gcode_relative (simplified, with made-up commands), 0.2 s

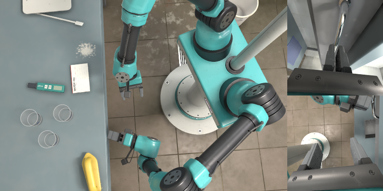R 465 -46 186, 12 56 -82, 98 -21 0, 66. L 624 69 53, 77 -63 -7, 5 -5 100, 7. Camera 518 184 1374, -8 -17 -98, -92 39 1

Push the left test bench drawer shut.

T1 G91 G1 X0.0 Y1.3 Z0.0 A0.0 B0.0 C0.1 S65.7
T2 G91 G1 X-25.0 Y9.6 Z5.0 A0.0 B0.0 C0.3 S47.4
